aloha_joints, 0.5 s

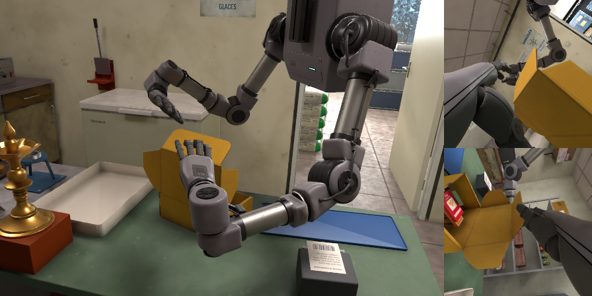R joints 20 15 107 87 -93 -99, 513 -123 256, 49 58 -65, -52 79 33, 30, tips 56 104 74, 30 143 97, 5 153 102, -20 144 97, -44 120 88. L joints 18 21 65 -73 102 71, 453 186 211, 9 -79 -61, 21 62 -76, 96, tips 16 38 107, 29 -132 104, 5 -133 105, -19 -133 102, -45 -125 81. Torso joints 588. Base. Camera 630 993 607, -27 -90 -35, -96 28 3
[0.308, 0.369, 1.129, -1.273, 1.775, 1.236, 1.00, 0.016, 0.038, 0.107, 0.029, -0.132, 0.104, 0.005, -0.133, 0.105, -0.019, -0.133, 0.102, -0.045, -0.125, 0.081, 0.342, 0.269, 1.870, 1.516, -1.624, -1.732, 0.31, 0.056, 0.104, 0.074, 0.030, 0.143, 0.097, 0.005, 0.153, 0.102, -0.020, 0.144, 0.097, -0.044, 0.120, 0.088, 0.588, 0.000, 0.000, 0.000]

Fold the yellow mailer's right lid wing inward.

[0.361, 0.155, 1.044, -1.373, 1.772, 1.419, 1.00, 0.016, 0.038, 0.106, 0.029, -0.132, 0.104, 0.005, -0.134, 0.106, -0.019, -0.134, 0.101, -0.045, -0.125, 0.081, 0.602, 0.110, 1.410, 1.223, -1.600, -2.135, 0.31, 0.055, 0.104, 0.074, 0.030, 0.143, 0.097, 0.005, 0.153, 0.103, -0.020, 0.144, 0.097, -0.045, 0.122, 0.085, 0.588, 0.000, 0.000, 0.000]
